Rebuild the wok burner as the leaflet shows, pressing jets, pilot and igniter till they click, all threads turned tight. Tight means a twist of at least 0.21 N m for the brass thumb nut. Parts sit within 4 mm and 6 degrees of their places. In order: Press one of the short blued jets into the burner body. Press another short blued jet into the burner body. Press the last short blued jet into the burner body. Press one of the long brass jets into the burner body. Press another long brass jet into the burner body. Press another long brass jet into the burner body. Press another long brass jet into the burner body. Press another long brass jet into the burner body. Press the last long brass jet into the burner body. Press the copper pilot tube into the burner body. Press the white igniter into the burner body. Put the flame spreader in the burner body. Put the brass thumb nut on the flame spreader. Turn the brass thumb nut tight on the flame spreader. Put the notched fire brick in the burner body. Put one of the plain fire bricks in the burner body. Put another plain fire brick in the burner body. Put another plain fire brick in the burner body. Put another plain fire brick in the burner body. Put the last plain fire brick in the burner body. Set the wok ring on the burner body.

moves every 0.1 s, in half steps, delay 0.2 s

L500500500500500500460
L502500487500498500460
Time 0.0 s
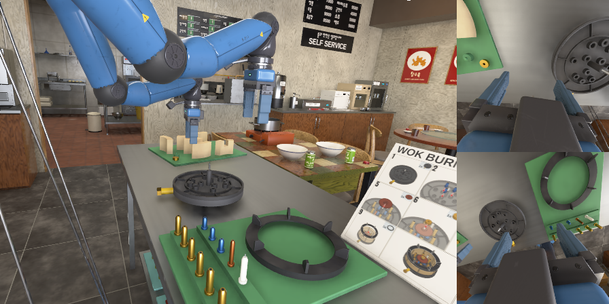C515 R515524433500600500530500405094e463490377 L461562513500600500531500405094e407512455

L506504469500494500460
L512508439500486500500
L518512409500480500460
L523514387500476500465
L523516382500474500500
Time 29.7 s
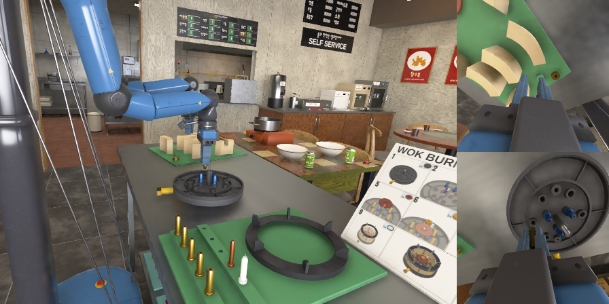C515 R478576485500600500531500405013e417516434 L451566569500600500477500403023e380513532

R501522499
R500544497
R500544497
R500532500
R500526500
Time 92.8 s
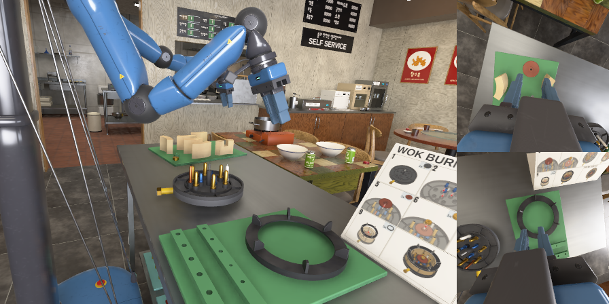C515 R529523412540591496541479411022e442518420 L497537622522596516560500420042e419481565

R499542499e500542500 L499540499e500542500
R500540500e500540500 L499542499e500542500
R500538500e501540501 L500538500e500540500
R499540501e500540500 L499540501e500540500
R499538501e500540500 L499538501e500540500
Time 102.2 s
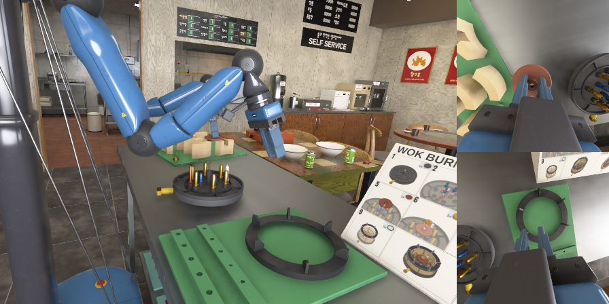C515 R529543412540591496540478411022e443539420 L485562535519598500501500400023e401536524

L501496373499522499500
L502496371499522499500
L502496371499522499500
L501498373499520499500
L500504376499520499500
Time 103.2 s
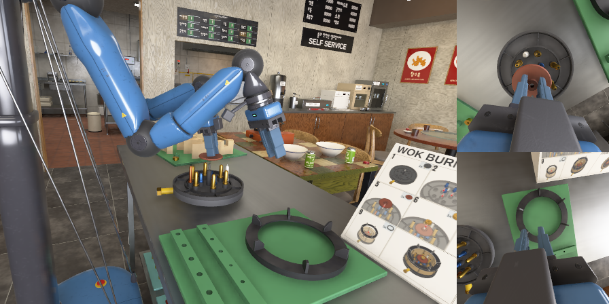C515 R529543412540591496540479411022e443539420 L486564472520598494466501406023e403533502

hold
hold
hold
L499502501500500503500
L496506504503500506500
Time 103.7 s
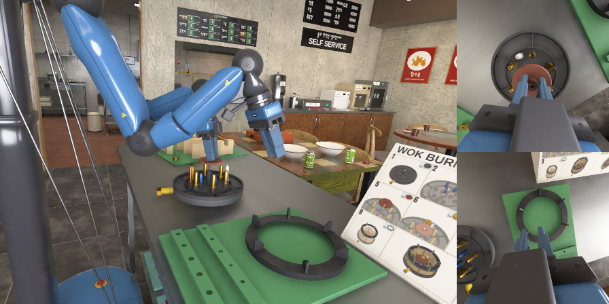C515 R529543412540591496541478411022e443539420 L486566470520598493465500406023e403533501

L496508504
L497508500
L497510500
L499508501
L500508500
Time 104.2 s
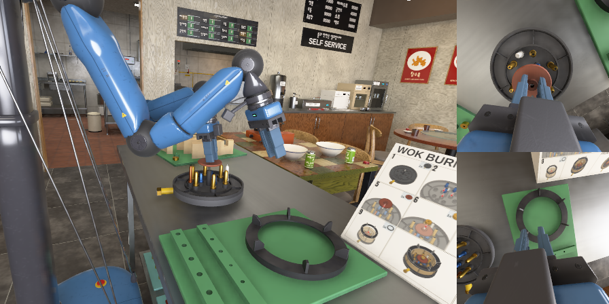C515 R529543412540591496540479411022e443539419 L485569470517598494465500406023e403533501

L500510500
L500510500
L500508500
L499508501
L499508501
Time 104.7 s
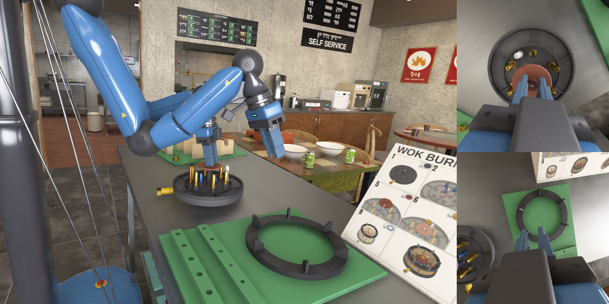C515 R529543412540591496540479411022e443539419 L485572470517598494465500406023e402533501

L500508500
L500510500
hold
hold
L500500500500500500515
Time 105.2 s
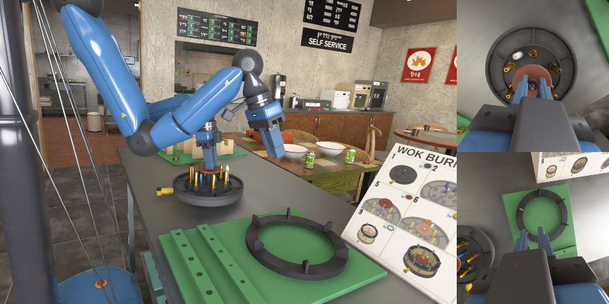C515 R529543412540591496540479411022e443539419 L485575470517598494465500406023e402533501

L500502500
hold
hold
hold
L499488501
L496468504
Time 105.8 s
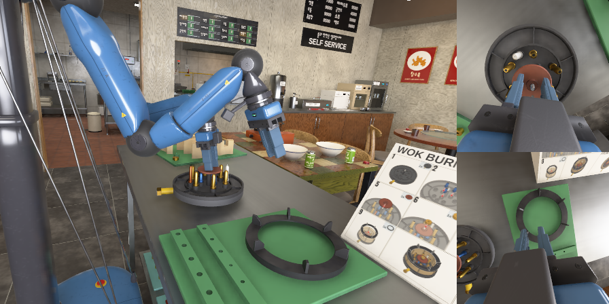C515 R529543412541591496540478411022e443539420 L485575470517598494465500406038e402533501

L485456525500490503500
L467456556497478506510
L453472584496470507500
L442494602497464508500
L439510610497458508500
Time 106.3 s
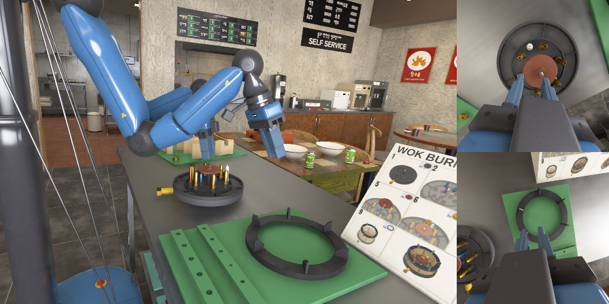C515 R529543412540591496541479411022e443539419 L481566478516599494475498403038e401535504

L438518612497458506500
L438520612499458501500
L438520612497458500500
L438522612497458500500
L438524612500456500500
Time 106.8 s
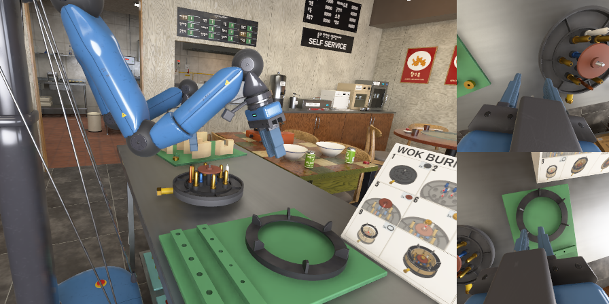C515 R529543412540591496541479411022e443539420 L464569508514599496513494401048e385543516

L438528612501456504500
L438532609501458510500
L439544602500462517500
L442558593499466523500
L457558568501474518500
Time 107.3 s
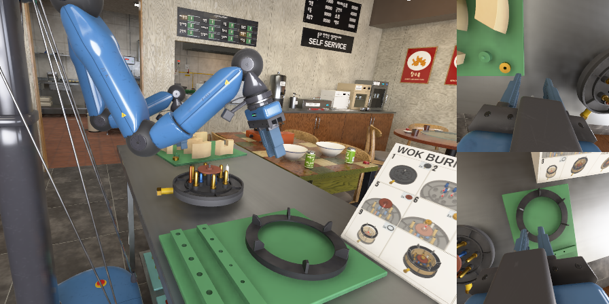C515 R529543412541591496541479411022e443539419 L445578540509600500554495416048e368547522

L475552538501484510500
L490536515
L496514504
hold
hold
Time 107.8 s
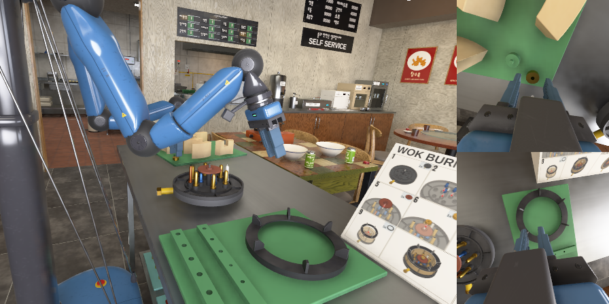C515 R529543412540591496540479411022e443539419 L439589550500600500565500424048e366548523

L500502500
L500512500
L500522500
L500524500
L500522500500498500460
L500516500500498500460
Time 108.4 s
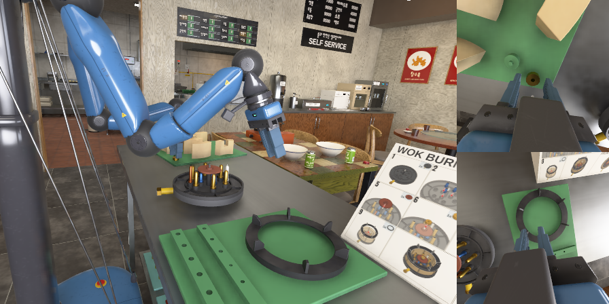C515 R529543412540591496540479411022e443539419 L439592550500600500565500424048e365548523

L500508500500500500460
L500504500
L500502500500500500468
L500500500
hold
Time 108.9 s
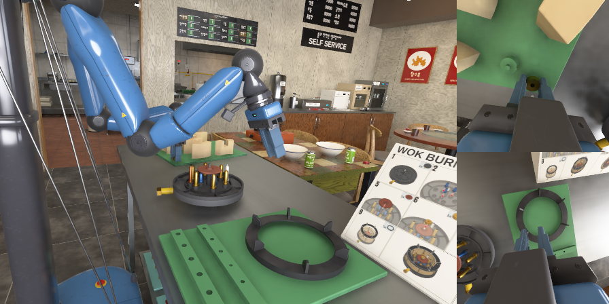C515 R529543412541591496540479411022e443539419 L439595550499600500565500424027e365548523

hold
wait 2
L501484499
L504466493500496500500
L518458467500478500500
L534456437499460499500
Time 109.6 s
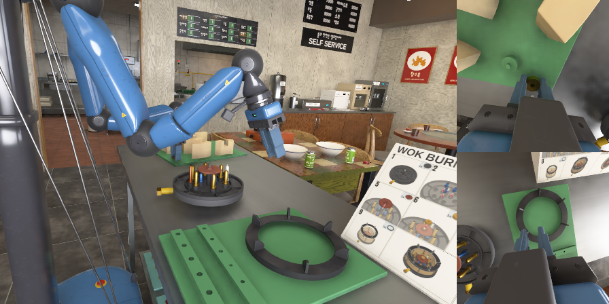C515 R529543412540591496540479411022e443539419 L439593550500600500565500424027e365548523

L546456415499446496500
L556458402499436493500
L559460397497432491500
L561462396496432490500
L558464395493432490500
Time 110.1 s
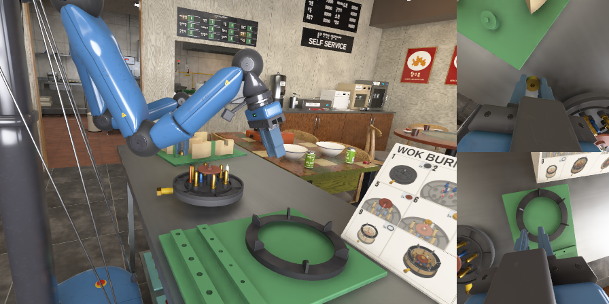C515 R529543412541591496540478411022e443539420 L451582530503600501592497461027e372547521

L558464395489432491500
L558464395489432494500
L558466395490432498500
L558468395491432505500
L557470397493430510500
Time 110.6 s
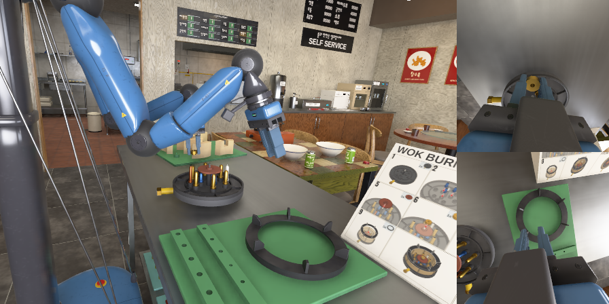C515 R529543412541591496540478411022e443539420 L467572501510599499596491525027e386543515

L554474397497432511500
L549484404501436513500
L536500430501454510500
L521512461500474503500
L509512486499488499500
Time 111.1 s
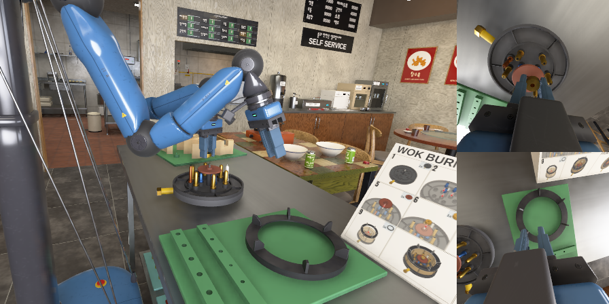C515 R529543412540591496540478411022e443539420 L482566474500600500564499577027e407530501

L501504499
hold
hold
L500504500
L500510500
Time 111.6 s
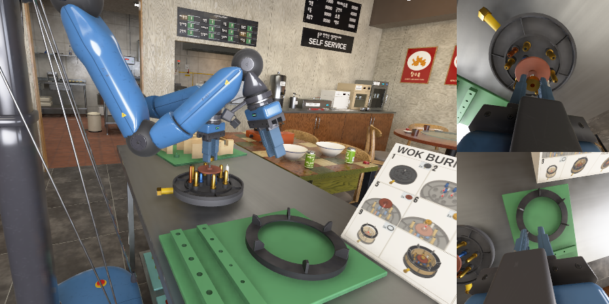C515 R529543412541591496540478411022e443539420 L483568471500600500558500581027e410527498

L497514500
L499514501
L499514501
L500512500
L500508500
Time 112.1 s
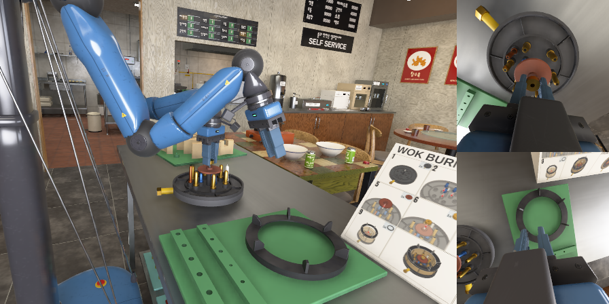C515 R529543412540591496540479411022e443539419 L483571471500600500558500581027e410527498

hold
hold
L500500500
hold
hold
hold
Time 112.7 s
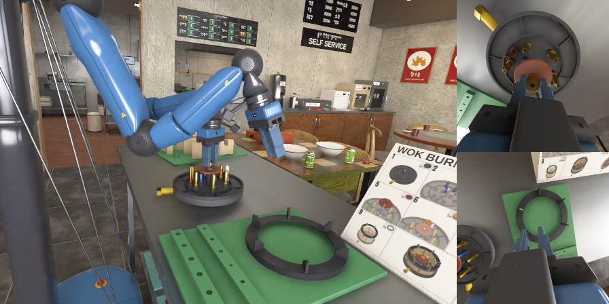C515 R529543412541591496540479411022e443539419 L483572471500600500558500581027e410527498

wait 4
L500500500500550500507
L500502500500598500500
L500502500500614500500
L499502501500616500500
L499502501500616500500
L499502501500616500500
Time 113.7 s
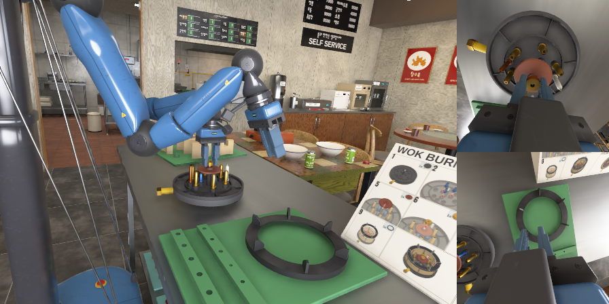C515 R529543412541591496540478411022e443539420 L483572471500600500593500536027e410527498

L499502501500618500500
L499502501500618500500
L500502500500616500500
L500502500500616500500
L500502500500618500500
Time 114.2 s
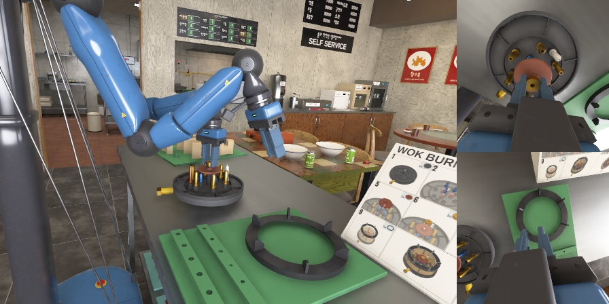C515 R529543412540591496540479411022e443539419 L483572471500600500574500432027e410527498

L500502503500616500500
L500502503500616500500
L501502501500618500500
L501502501500616500500
L501502501499616499500
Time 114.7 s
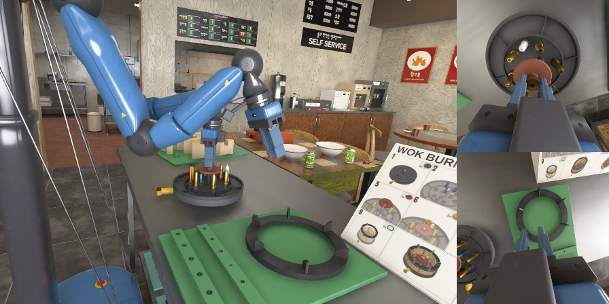C515 R529543412541591496540479411022e443539419 L483572471500600500473500404027e410527498

L501502501499616499500
L501502501500616500500
L501502501500618500500
L500502500500618500500
L500502500500616500500
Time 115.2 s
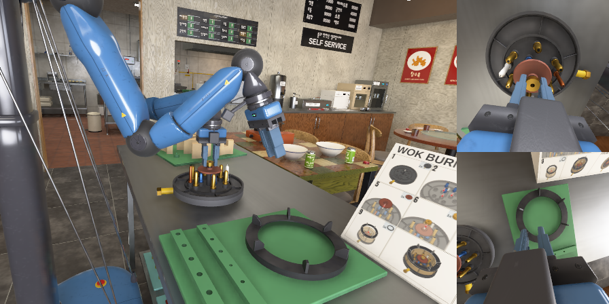C515 R529543412541591496540479411022e443539419 L483572471500600500400500492027e410527498

L500502500499616499500
L500502500499616499500
L500502500500616500500
L500502500500616500500
L500502500500610500512
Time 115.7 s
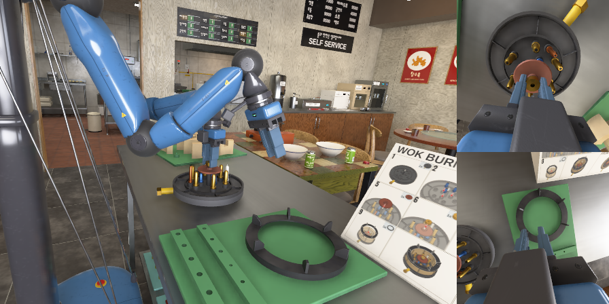C515 R529543412541591496540479411022e443539420 L483572471500600500448500586027e410527498

L500502500500570500500
L500502500500518500500
L500502500500458500500
L500500500500408500500
L500500500500386500500
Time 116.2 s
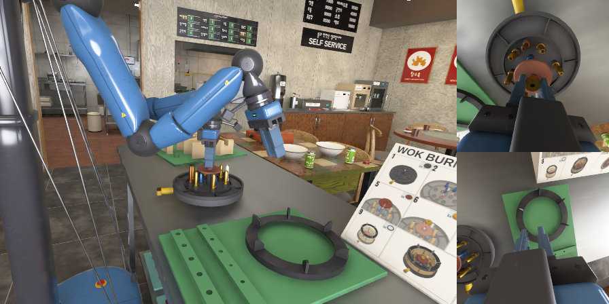C515 R529543412541591496540479411022e443539420 L483573471500600500508500600037e410527498

L500500500500384500500
L499500501500382500500
L499498501500382500500
L500498500500384500500
L500500500500384500500
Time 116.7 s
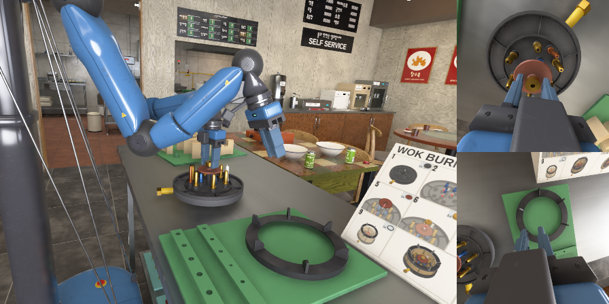C515 R529543412540591496540479411022e443539420 L483573471500600500420500561039e410527498

L500500500500384500500
L500500500500382500500
L500498500501382501500
L500498500501384501500
L500500500500384500500
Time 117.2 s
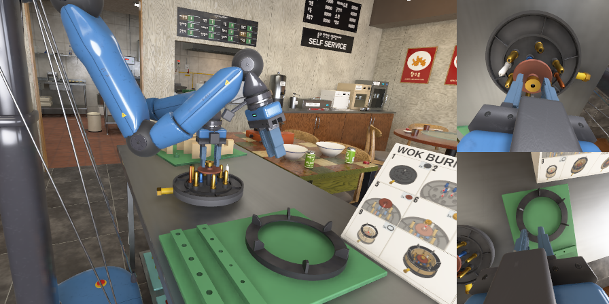C515 R529543412540591496540479411022e443539420 L483573471500600500410500456039e409527499

L499500499500384500500
L500500500500382500500
L500500500500382500500
L499500501500384500500
L499498501500384500500
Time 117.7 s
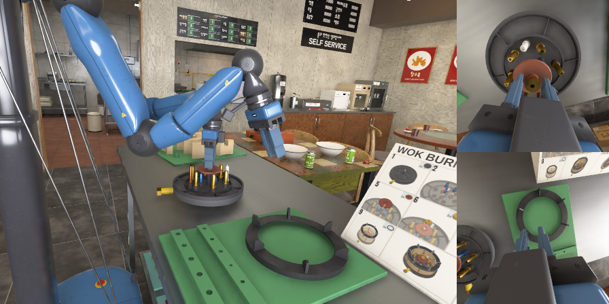C515 R529543412540591496540479411022e443539419 L484573471500600500500500400039e410527498

L500498500500382500500
L500500500500382500500
L500500500500384500500
L500500500500384500500
L500500500500382500500
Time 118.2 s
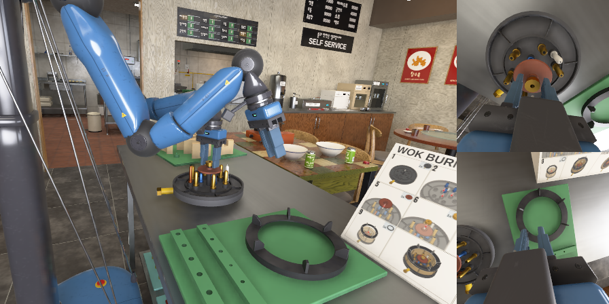C515 R529543412540591496540479411022e443539419 L483573471500600500590500456039e410527498

L499500499500382500485
L499498499500384500500
L500498500500392500500
L499500501500432500500
hold
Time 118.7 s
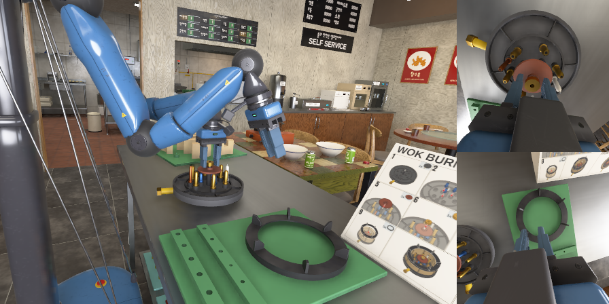C515 R529543412540591496540479411022e443539419 L483573471500600500573501568039e410527498

hold
L499500501500500500500
L500500500500500500495
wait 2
L500500503501548499500
L500500503501598499500
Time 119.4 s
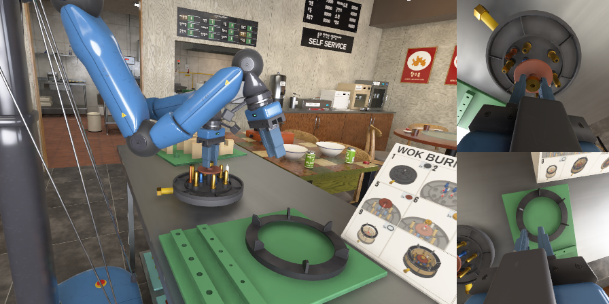C515 R529543412541591496540479411022e443539419 L483573470500600499558501581029e410527498

L500500503501616499500
L500500503501616499500
L500500503500616500500
L500500503501618501500
L500500500500618500500
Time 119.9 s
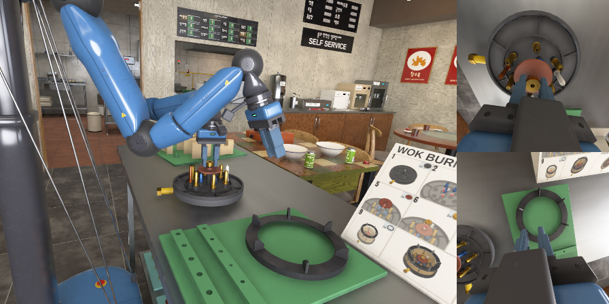C515 R529543412540591496540479411022e443539419 L483573471500600500599500515029e409527498

L499500499500616500500
L497500500500616500500
L497500500500616500500
L497500500500616500500
L496500501500618500500
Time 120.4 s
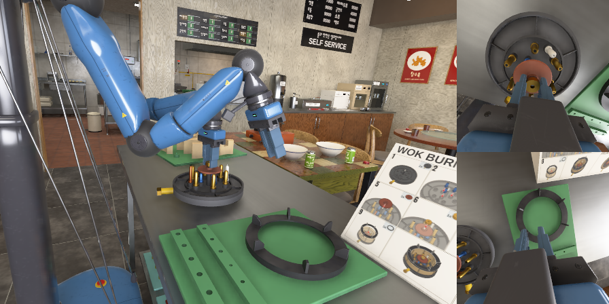C515 R529543412540591496541479411022e443539420 L484573471500600500557500418027e409527499

L497500503503618500500
L497500503503616500500
L497500503501616501500
L496500504501616501500
L497500506500616500500
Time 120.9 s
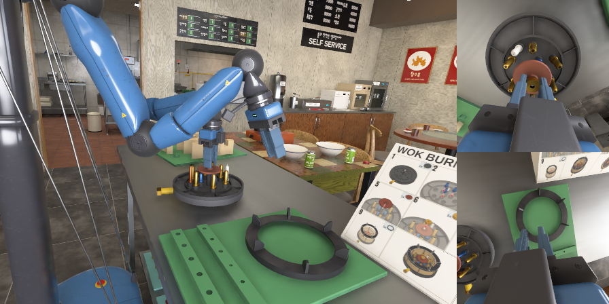C515 R529543412540591496540479411022e443539419 L484573470500600500452500412027e409527498

L497500506501618501500
L497500506503616500500
L500500506501616499500
L500500506500616500500
L500500506501616499500
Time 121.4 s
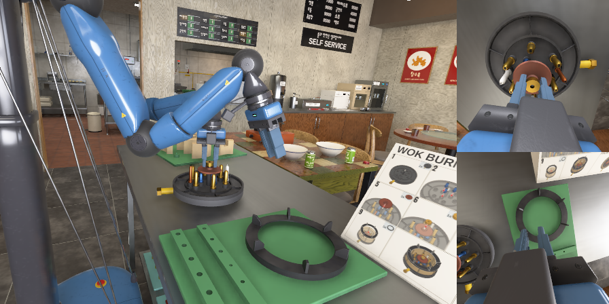C515 R529543412540591496540479411022e443539419 L483573470500600500400500503027e409527498

L500500506501616499500
L501500504501618499500
L501500504500618500500
L501500504500608500512
L503500503501568499500
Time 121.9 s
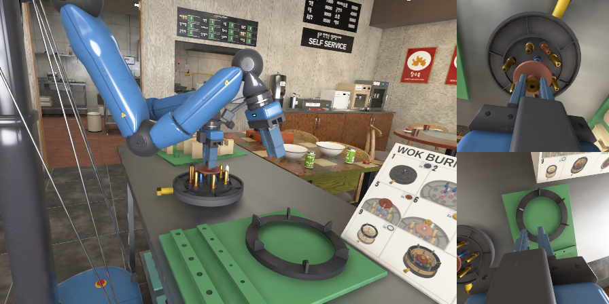C515 R529543412541591496540479411022e443539420 L483573470500600500458500591027e409528498

L503500503501520499500
L503500503500458500500
L501500501500406500500
L500498500500386500500
L500498500500384500500
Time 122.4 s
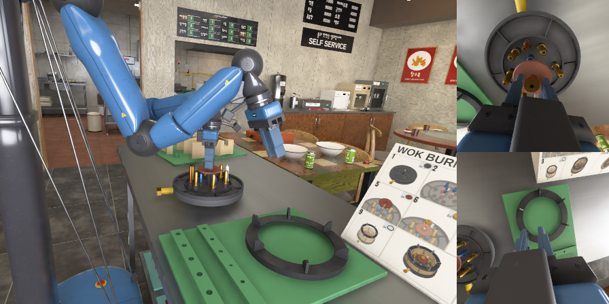C515 R529543412541591496541479411022e443539420 L483573471500600500496500600039e409527499

L500500500500382500500
L500500500500382500500
L500500500500384500500
L500500500500384500500
L499500499500384500500
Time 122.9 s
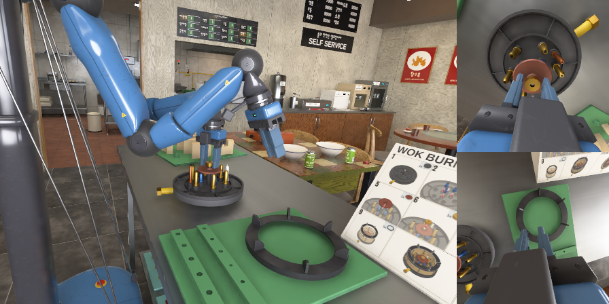C515 R529543412541591496540479411022e443539420 L483573471500600500409500541039e409527499

L497498500500382500500
L499498501500382500500
L500500500500384500500
L500500500500384500500
L500498500500384500500
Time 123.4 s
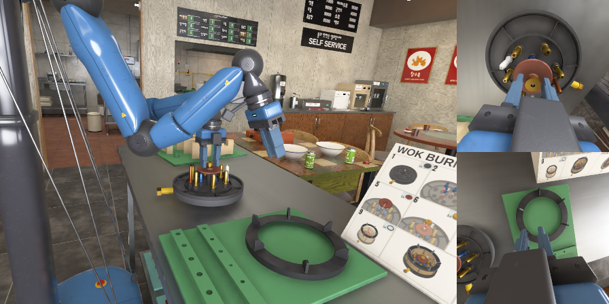C515 R529543412540591496540479411022e443539419 L483573471500600500422500437039e409527499

L500498500500382500500
L500500500500382500500
L500500500500384500500
L500500500499384499500
L500500500499382499500
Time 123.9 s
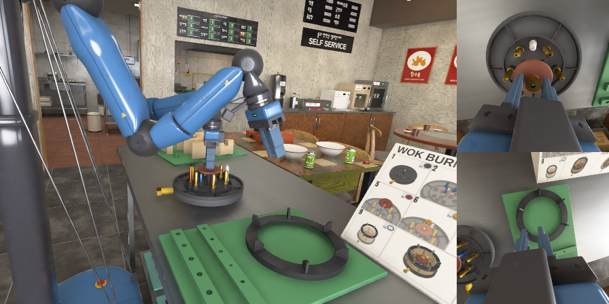C515 R529543412540591496540479411022e443539419 L483573471500600500522501402039e410527498

L499500501500382500500
L500498500500384500500
L499498499500384500500
L499500499500382500500
L500500500500382500485
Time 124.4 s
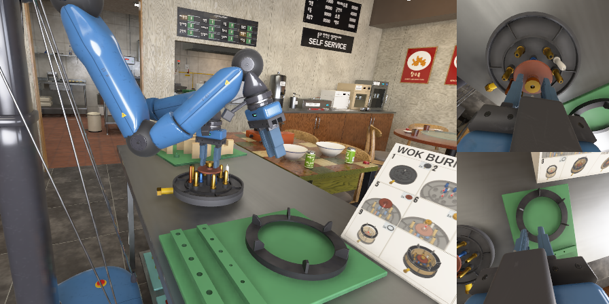C515 R529543412540591496540479411022e443539419 L483573471500600500597500476039e409527498

L500500500499384499500
L499500501499392499500
L499500501500432500500
hold
L501498501500496500500
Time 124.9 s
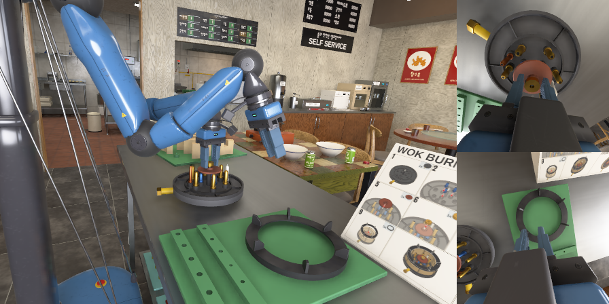C515 R529543412540591496540479411022e443539419 L483573471500600500562500579029e409528499

hold
L501498501501500499495
hold
hold
L501498501500550500500
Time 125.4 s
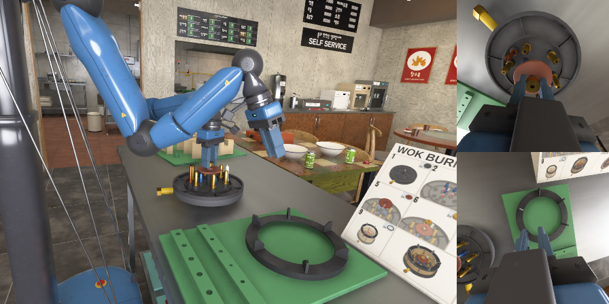C515 R529543412541591496540479411022e443539419 L483573471500600500558500582028e409528499

L504496502500600500500
L503496503500616500500
L501496501500616500500
L501496501500618500500
L501496501500618500500
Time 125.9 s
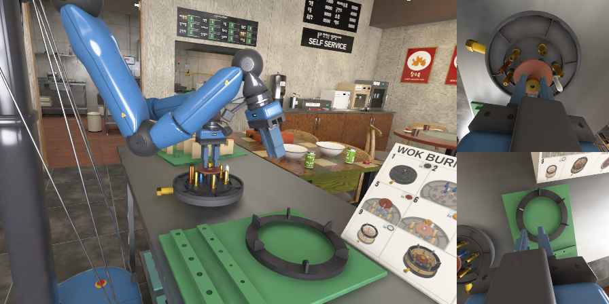C515 R529543412541591496540479411022e443539419 L483573471500600500593500536027e409527499

L501496501500618500500
L501496501500618500500
L501496501500616500500
L501496501500616500500
L500496503500618500500
